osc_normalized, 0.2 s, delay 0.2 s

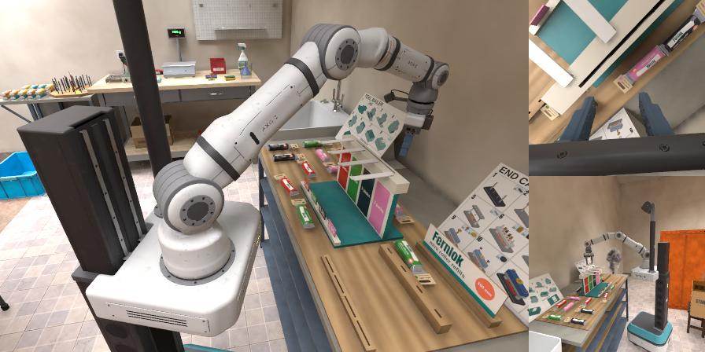R 575 451 1108, -5 4 -100, 33 94 2, 51. Base. Camera 289 -429 1491, -15 85 -51, 98 18 -1

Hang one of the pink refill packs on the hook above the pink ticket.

[0.077, 0.081, -0.114, 0.005, 0.012, -0.225, 0.08, 0.000, 0.000, 0.000]
